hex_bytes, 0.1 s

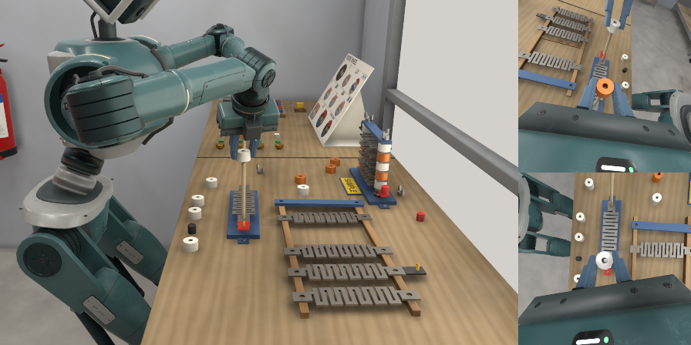R -29 307 985, -10 87 49, 96 -4 28, 28. L -31 311 1169, -1 57 -82, -100 -5 -2, 28. Base. Camera 490, 0 34 94, 100 -1 0

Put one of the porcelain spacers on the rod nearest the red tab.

7E07FD83E800800800FF57C57FD827800800800FF5800800800
